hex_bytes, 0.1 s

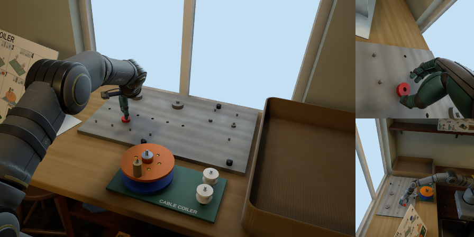R -148 560 846, -1 100 -1, -26 1 97, 39, tips 13 14 104, 20 65 105, 5 65 105. Base. Camera 613, 2 56 83, 100 -4 0

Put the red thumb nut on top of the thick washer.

7FC803807800800800849800800800800800800800800800800800800
